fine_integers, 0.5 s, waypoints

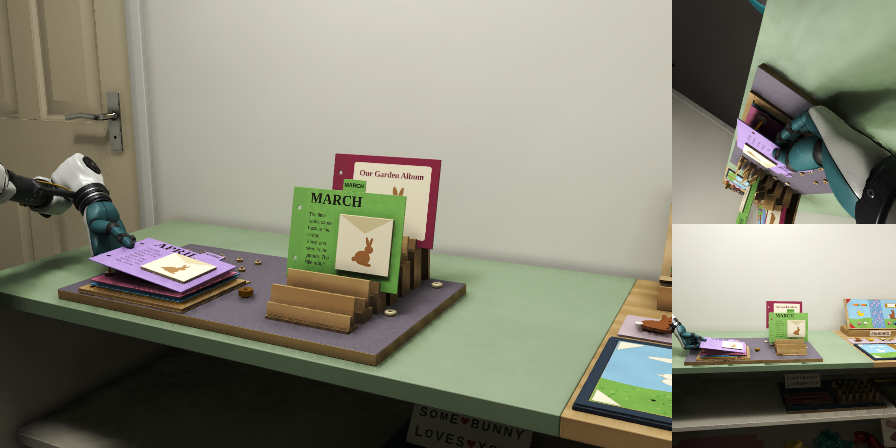R 344 -366 70, -48 -88 -2, -11 8 -99, 0, tips 18 38 125, 24 51 125, 8 49 123, -10 43 56, -21 38 54. Base. Camera -805 -976 400, 95 20 -23, 20 -98 -1
34442,-36633,6992,-3632,-19449,18412,0,1837,3829,12461,2436,5058,12495,795,4913,12338,-1031,4286,5631,-2123,3784,5435,0,0,0

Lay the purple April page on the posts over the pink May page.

34421,-36607,6762,-4149,-21738,16333,36,1938,5984,11592,2000,3889,11970,539,4062,11840,-1048,4304,5588,-2062,3785,5463,-4,-1,2
